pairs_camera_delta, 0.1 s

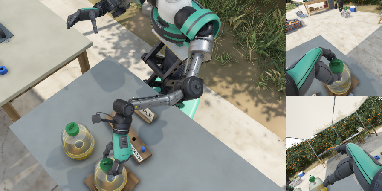R -269 -304 1205, -2 90 -44, -91 -20 -36, 96, tips 15 -12 123, 21 106 124, 4 106 125, -13 107 122, -28 104 102. L -127 248 978, -46 65 60, -41 -76 51, 43, tips 18 -20 124, 25 -78 126, 6 -77 125, -10 -43 55, -22 -42 51. Base. Camera 1153, 1 -57 -82

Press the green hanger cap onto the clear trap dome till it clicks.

R: position x=+0 y=+0 z=+0 | L: position x=+0 y=+1 z=+2 rotation rx=+0.0 ry=-0.1 rz=+0.0 grip=-6 thumb thumb_x=+0 thumb_y=+1 thumb_z=+0 index index_x=+0 index_y=-1 index_z=+0 middle middle_x=+0 middle_y=-1 middle_z=+0 ring ring_x=+0 ring_y=+1 ring_z=+0 little little_x=+0 little_y=+0 little_z=+0 | base forward=+0 left=+0 turn_left=+0.0
